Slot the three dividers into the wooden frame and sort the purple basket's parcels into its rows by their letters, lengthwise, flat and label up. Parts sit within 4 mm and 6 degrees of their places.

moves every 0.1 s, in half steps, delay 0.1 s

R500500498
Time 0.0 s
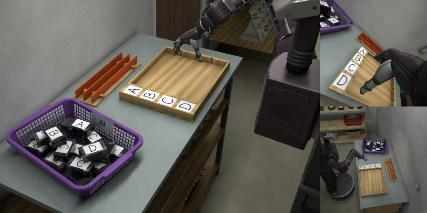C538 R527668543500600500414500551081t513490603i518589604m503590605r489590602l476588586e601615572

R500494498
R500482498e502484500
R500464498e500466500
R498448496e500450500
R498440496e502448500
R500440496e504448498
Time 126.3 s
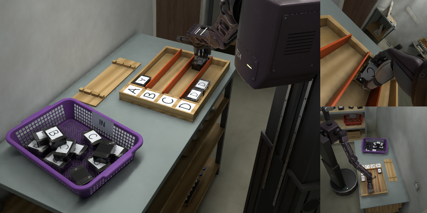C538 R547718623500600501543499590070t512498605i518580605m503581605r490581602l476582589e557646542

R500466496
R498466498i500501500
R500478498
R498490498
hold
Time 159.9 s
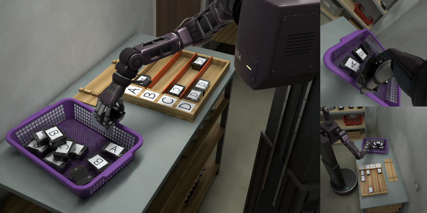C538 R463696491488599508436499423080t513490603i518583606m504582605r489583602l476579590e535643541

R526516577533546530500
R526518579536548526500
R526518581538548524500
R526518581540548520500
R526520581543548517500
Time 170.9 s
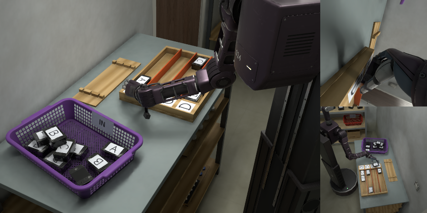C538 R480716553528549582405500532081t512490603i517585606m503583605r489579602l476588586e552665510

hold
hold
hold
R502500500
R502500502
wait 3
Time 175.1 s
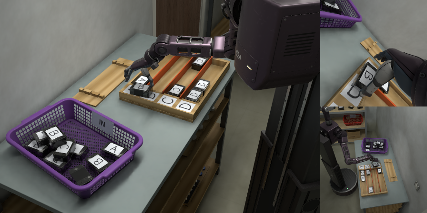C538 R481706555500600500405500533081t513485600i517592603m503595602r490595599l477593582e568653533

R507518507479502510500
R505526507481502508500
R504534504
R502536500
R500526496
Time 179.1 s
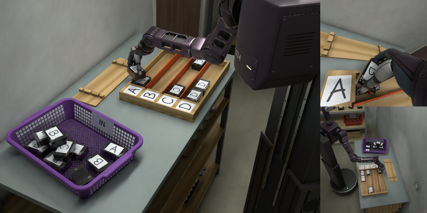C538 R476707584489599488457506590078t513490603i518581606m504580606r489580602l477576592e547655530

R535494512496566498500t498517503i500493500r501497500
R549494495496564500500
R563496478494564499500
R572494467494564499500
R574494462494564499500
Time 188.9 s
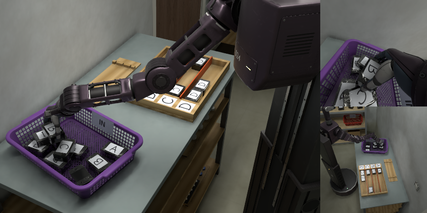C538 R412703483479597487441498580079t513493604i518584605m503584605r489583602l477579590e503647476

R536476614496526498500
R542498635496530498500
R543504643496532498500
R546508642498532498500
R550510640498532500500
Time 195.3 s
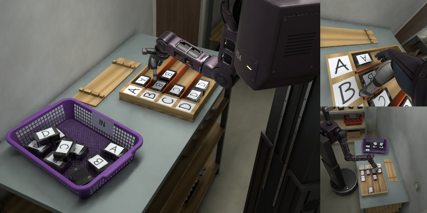C538 R492705568487598486476511596081t513485601i518594601m504595603r489595599l477590584e558665511

R440478417507434495500l499502499e505490525
R440478417506434497500
R440478417506432497500
R440478417506432497500
R440478417506434499500
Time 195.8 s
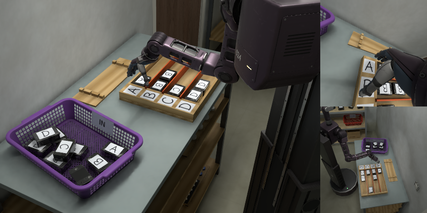C538 R479700549499599487430508571081t513485601i518594601m504595603r489595599l476592583e559663516

R440476417506434499500
R440476417508434501500
R440476417508434501500
R440478415508434503500
R442478416506434503500
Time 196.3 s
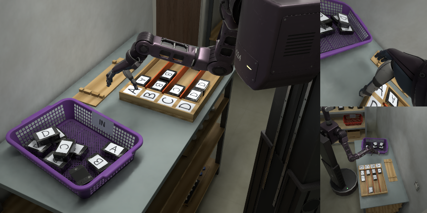C538 R465695530505600495403506525081t513485601i518594601m504595603r489595599l476592583e552660522

R442478418506434503500
R442476418506434503500
R442476418508434505500
R442476418505434507500
R442476418505434509500
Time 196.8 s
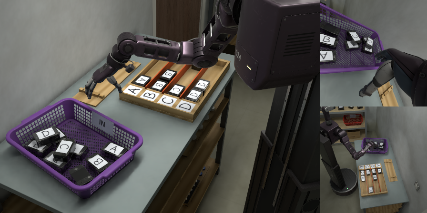C538 R452690511504600503404504472081t513485601i518594601m504595603r489595599l476592583e538656527

R442476418503436508500e419464502
R444478418503436506500
R444478422503436506500
R444478420501434508500
R444476418501434508500e414458461
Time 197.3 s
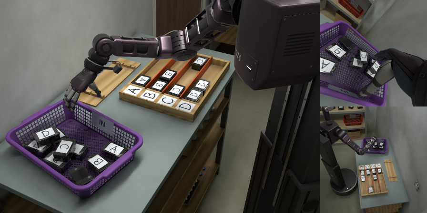C538 R439685493495600507431502427081t513485601i518594601m504595603r489595599l476592583e519648525

R448478420499438508500e414456453
R451478429499442508500e421450451
R462482442499452508500e436456455
R472486457499466506500e453464465
R488492477500482504500
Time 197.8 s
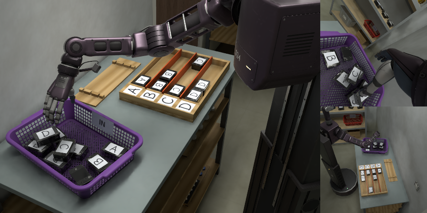C538 R425680474486599502477499403081t513485601i518594601m504595603r489595599l476592583e498637513

hold
R502496498
R502498500500500500500
hold
hold
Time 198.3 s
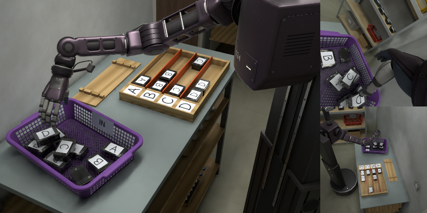C538 R424679473485599501482498402081t513485601i518594601m504595603r489595599l476592583e496636511

hold
hold
R504498498
R506500501
R506500501
hold
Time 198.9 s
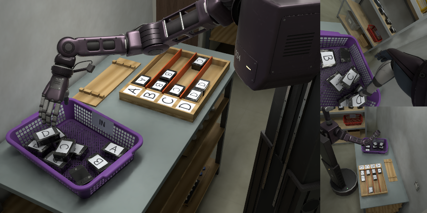C538 R424679473485599501482498402081t513485601i518594601m504595603r489595599l476592583e497636512

hold
hold
R502506498e500508500
R502522498e500524500
R502542498e500540500
R502556498e500550498
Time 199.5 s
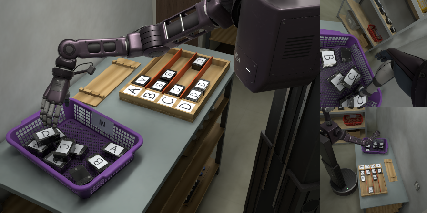C538 R425682473485599501482498402081t513485601i518594601m504595603r489595599l476592583e497638512

R502556498e500552498
R502552498e500552498
R502548498e500548500
R502546498e500546500
R502540498e500544502
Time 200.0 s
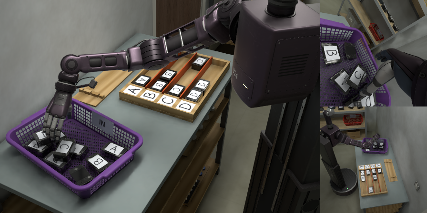C538 R425695473485599501482498402081t513485601i518594601m504595603r489595599l476592583e497649511

R502530498e500542504
hold
hold
hold
hold
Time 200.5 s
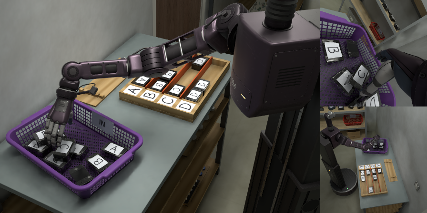C538 R424700473485599501482498402081t513485601i518594601m504595603r489595599l476592583e497657512

hold
R502502498
R502514498
R502528498500498500500
R502538496
R502536496
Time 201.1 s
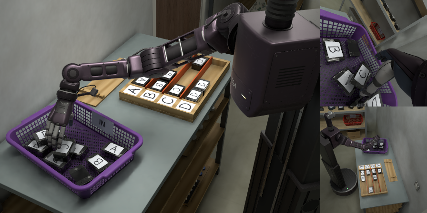C538 R425704473485599501482498402081t513485601i518594601m504595603r489595599l476592583e497658510

R502524496
hold
hold
hold
hold
R502518498
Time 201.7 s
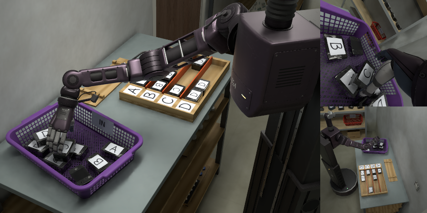C538 R424708472485599501483498402081t513485601i518594601m504595603r489595599l476592583e497658509

R502536498502502500500
R502546498
R502540498
R502524498
R502510498
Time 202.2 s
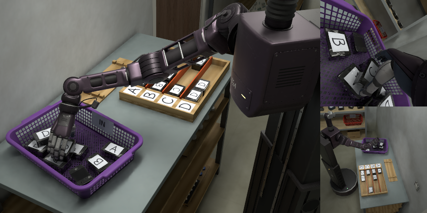C538 R424715472485599502482499402081t513485601i518594601m504595603r489595599l476592583e497659506

hold
hold
hold
Rt500505503i500494503m500494503r500495503l500493505
hold
Ri500494503m500494502r500494502
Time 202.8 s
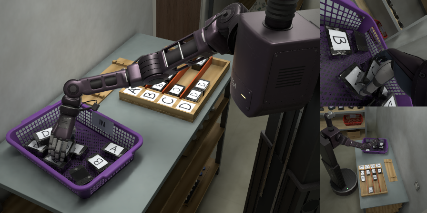C538 R424716472485599502482499402081t513487602i518592603m504592604r489593601l476588585e496659505

Rt500505501i500496501m500494500r500494501l500496502
Rt500504501i500497501r500495500l500496502
Ri500494501m500495500r500495500l500495502
Rt500496499i500498501m500495500r500496500l500495502
Rm500495500r500495500
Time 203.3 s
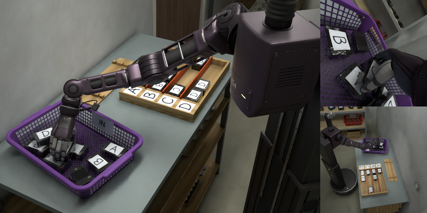C538 R424716472485599502482499402081t513491603i518585605m504585605r489585602l477579590e496659505

Rt500510502i500498500m499500500r500495500l500502499
Rt500520504i500494501m500501500l500503499
Rt500525503i500492501m500500501r500499500
Rt499521503i500492502m500497501r500496501
R502488498t499518502i500491502m500495500
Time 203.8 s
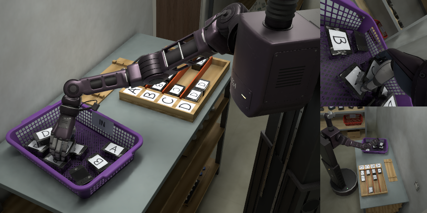C538 R424716472485599502482499402079t513494604i518585605m503585605r489584602l477580590e496659505

R502472498i499489502r501494501
R502444498r501495501
R502414498i500490502
R502402500
R502414498e494474536
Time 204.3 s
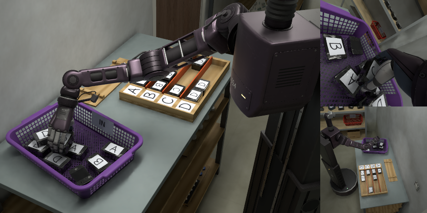C538 R424705472485599502482499402078t513493604i517584605m503584605r490583602l477580590e497658509

R502442498e493476529
R502472498
R502490498498500500500
hold
hold
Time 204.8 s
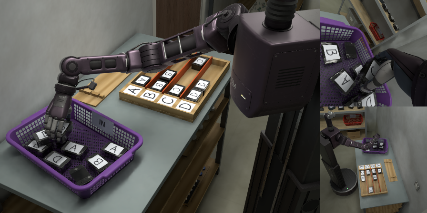C538 R424695472485599501482499402078t513493604i518584605m503584605r490583602l477580590e496654514

R502496498
R502488498e500488500
R502472498e500472500
R502456498e500458502
R504448498e500454502
R504452498e500454500
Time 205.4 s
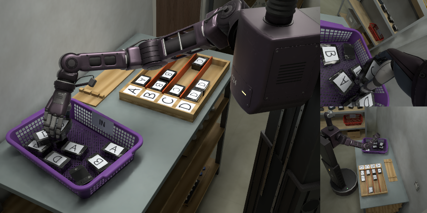C538 R424691472485599501482498402078t513493604i518584605m503584605r490583602l477580590e496650514

R502468500e502464498
R502486500
R502496498
hold
hold
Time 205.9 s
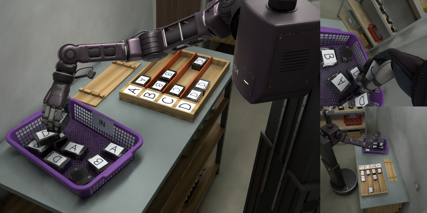C538 R424685472485599501482498402078t513493604i518584605m503584605r490583602l477580590e496644514

hold
R515500514500510502500
R529504531500524502500
R550508556498542502500
R565510571496554502500
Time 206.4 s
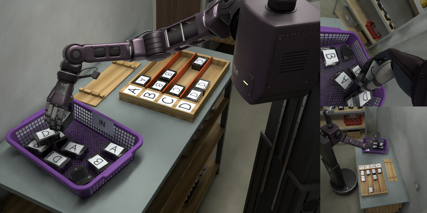C538 R427685476485599502472498404078t513493604i518584605m503584605r490583602l477580590e499645518

R576512582496562502500t498517503m501496501r499497500
R580512585498566504500
R580512585498566504500
R578514583498566504500e610502564
R578514585498568504500t501518502r500496501e610506546
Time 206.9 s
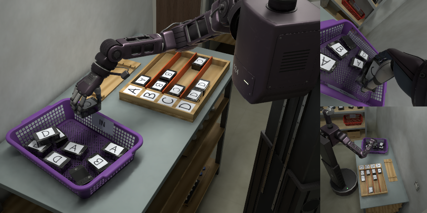C538 R444689496485599508429495430079t512493604i518584606m504584606r489583602l477580590e522649539

R578516585498568504500e612514528
R577516587498568504500e611522514
R577518587500568504500
R577518589500570502500
R577518589502570502500
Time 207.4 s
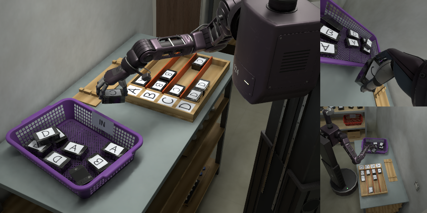C538 R462692516487598513403490476079t513493604i518584606m504584606r489583602l477580590e548652546

R579518591502570502500
R579520589502570502500
R577520589502570502500
R577520587502570502500
R577520589504570502500
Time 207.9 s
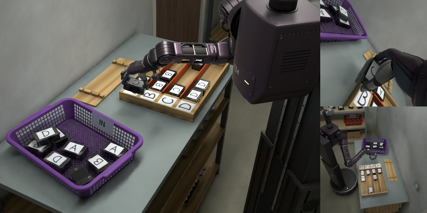C538 R480695538493598520406487531079t513493604i518584606m504584606r489583602l477580590e570660537

R575520586504570500500
R577522587504570500500e527520453
R577522587502570500500
R577522587504568500500
R575522586504570500500
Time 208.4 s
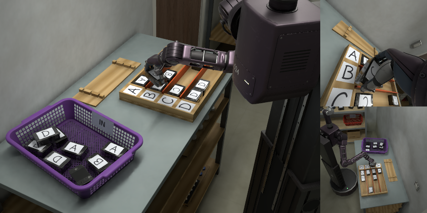C538 R498699559502597523437483576078t513493604i518584606m504584606r489583602l477580590e580665525

R575522588504570500500e480528462
R575520588502570500500e457538449
R575522586502570498500e444538454
R576522584502570498500e433530467
R576524584504570496500e421522484
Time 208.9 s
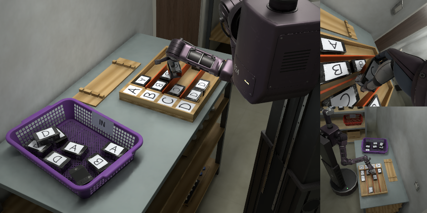C538 R516703581514596522486480597078t513493604i518584606m504584606r489583602l477580590e575671516

R574524584502570498500e414514497
R570524578502566498500e410504511
R563522569500558498500e413496521
R547524549500544496500e424492518
R529528529498530498500e438494514
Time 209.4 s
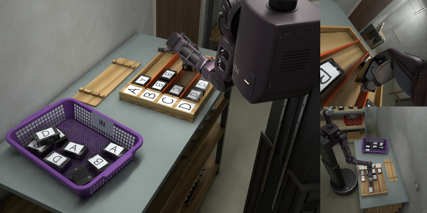C538 R535707602525596514538476589078t513493604i518584606m504584606r489583602l477580590e553673518

R511522509e463496506
R500514496498506500500
R497504494
hold
hold
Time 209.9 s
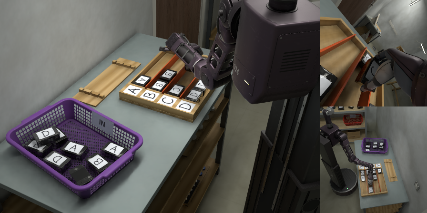C538 R536710603527596512544476587078t513493604i518584606m504584606r489583602l477580590e549673518

hold
hold
Ri499489502m500497500
hold
R498500496
R496500496
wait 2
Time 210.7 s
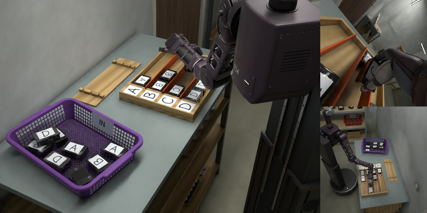C538 R536710603527596512544477587079t513493604i517584606m504584605r489583602l477580590e549673518

hold
R502510496502496498500e495502491
R503522494502494498500e488506483
R503532492e480506480
R501532494e477502486
R500530496e483500494
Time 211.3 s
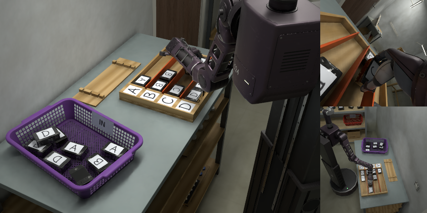C538 R536714602527595513541476588079t513493604i517584606m504584605r489583602l477580590e547673515

R500528498
R500518498
hold
hold
hold
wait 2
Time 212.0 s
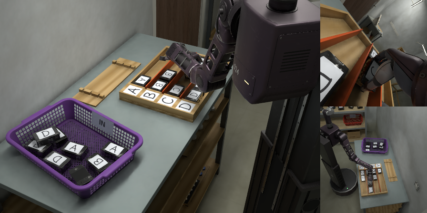C538 R536719602527595513542476588079t513493604i517584606m504584605r489583602l477580590e544673514

hold
R500496500
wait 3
R500500498t500512502i501492502r500498500
R500502500t500504501i500497501m500499500r500499500
R502502504t500499500i500501500m500501500r500501500l500501500
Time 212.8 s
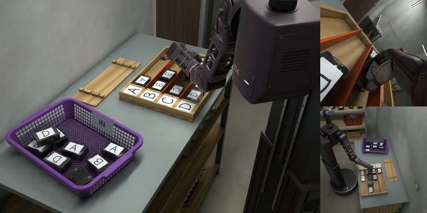C538 R536719603527595513542476588079t513493604i517584606m504584605r489583602l477580590e544673515

R503498506t500497499i499503499m500504500r500503500l500503499
R505494507t500497499i500504499m500506500r500505500l500504498
R504488502t500492496i500508496m500509497r500510497l499512493
R500474498t500494497m500507497r500509497
R493460493498500502500l500507495
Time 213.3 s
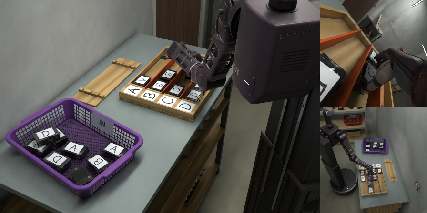C538 R537718604527595514541476588081t513488602i517590604m504590605r489589602l477586587e545673516

R475458485495498508500
R454464477490498515500e450496483
R429478466483500524500i501504498e412488473
R412490459479502530500e385476470
R406498454477502530500e386468472
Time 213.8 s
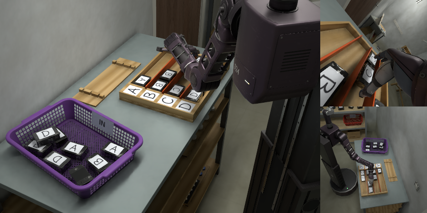C538 R529711601518598508543485589081t512484600i517591604m503594603r489595599l477592582e537673512

R412500457479502528500i500504498e398462477
R429500464483502524500e421464484
R450498475488502517500e448472493
R473498485493500509500
hold
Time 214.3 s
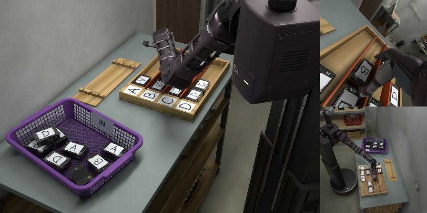C538 R509710591497600492545509589081t512484600i518591603m503594603r489595599l477593582e515665507

hold
hold
hold
R502518498t500501500
R502538498500502502500
R502542500
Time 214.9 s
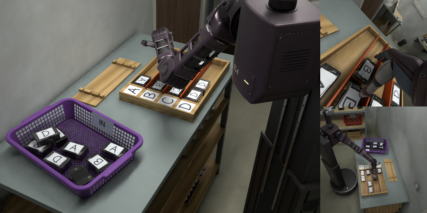C538 R508711591496600491544509589081t512484600i518592603m503594603r489595599l477593582e515665507

R500530500
R500516498
Ri500503498
R501500494i500503498
R499498494i500504497
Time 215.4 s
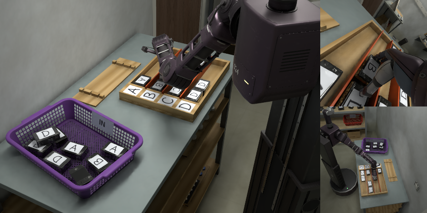C538 R509718591495599491545510589081t513485600i518592603m503594603r489595599l477593582e517666508

Ri500504497
R499498494i500504496
R498496496
R498490496i500501498
R500482498i500500501
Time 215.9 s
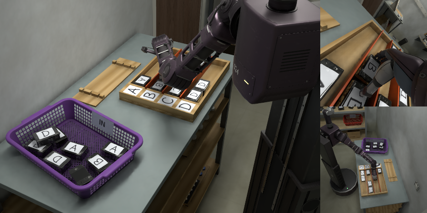C538 R508718590495599491545510589081t513485600i518595601m503595603r489595599l477593582e516666507

R500472498i500499502
R500468498
R500468498
Ri500499500
R502490498
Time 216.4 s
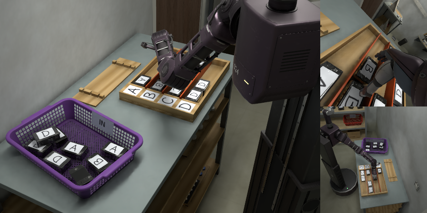C538 R508712590495599491545510589081t513485600i517595602m503595603r489595599l477593582e515665506

hold
hold
hold
R486496478500494500500
R470492459502486500500
R449486428504476502500
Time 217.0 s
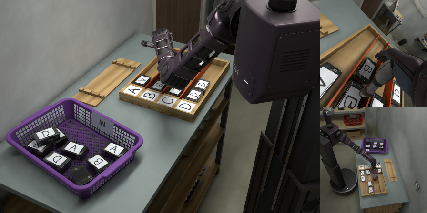C538 R508711589495599491544510589081t513485600i517594601m503595603r489595599l477593582e514665505

R435484407504470504500
R423482391504464504500
R417480387504462504500
R416480385505462507500e529514415
R416478385503462506500e559528438
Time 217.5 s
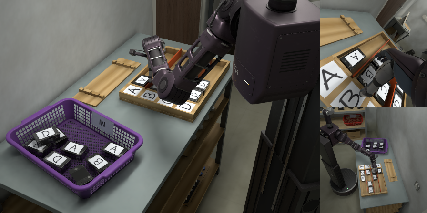C538 R493707569494600493521508597081t513485600i517594601m503595603r489595599l477593582e513666485

R420482385503462506500e576536464
R418480385501460508500e572534483
R418482385501460508500e564528501
R416482385501460508500e546520505
R416482383501460506500e524508497
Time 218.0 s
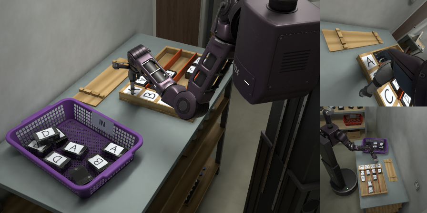C538 R473702542491599494490505599081t513485600i517594601m503595603r489595599l477593582e527673476

R418482385499460508500e507500491
R418482385499460508500e497496492
R417482387499462508500e490496499
R417482387499462508500e481496506
R416480385499460508500e474494515
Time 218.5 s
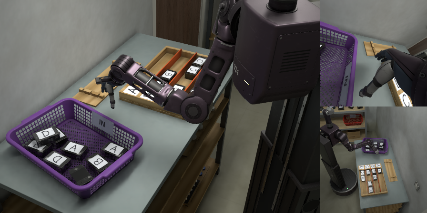C538 R453698515488599491459503591081t513485600i517594601m504595603r489595599l477593582e529673474

R415480387497460508500e467490525
R415480387497460508500e456486532
R417480389497460508500e450478519
R417482387497460508500e443472508
R419480389497462508500e440464494
